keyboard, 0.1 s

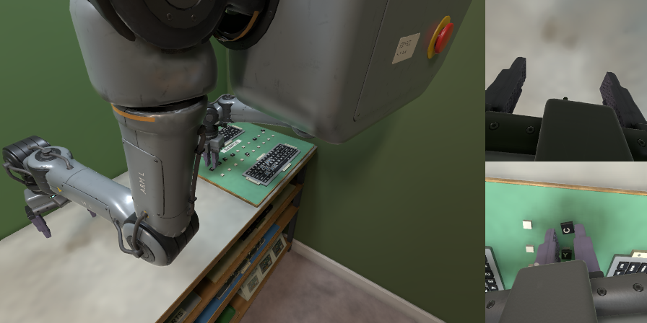R -118 555 761, 0 100 0, -93 0 36, 22. L -453 502 430, 0 100 0, 76 0 65, 94. Base. Camera 606, 0 58 81, 100 0 0

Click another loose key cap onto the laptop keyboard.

R> a1 f1
